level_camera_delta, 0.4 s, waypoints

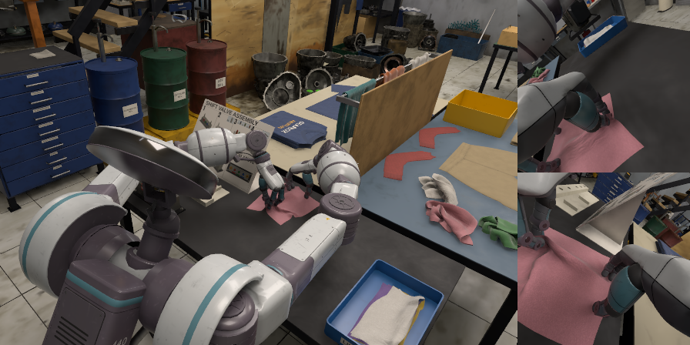R 218 921 1329, 0 100 0, -74 0 67, 64, tips 22 16 153, 30 101 154, 6 100 154. L 90 898 1197, 0 100 -1, -74 0 67, 0, tips 20 -46 154, 29 -64 155, 5 -60 154. Base. Camera 941, 3 53 85, 100 -5 0

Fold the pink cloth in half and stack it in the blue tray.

R501505500499500500489t499507500i500493500m500493500 L500499500t506463483i500524489m502510495 B500500500
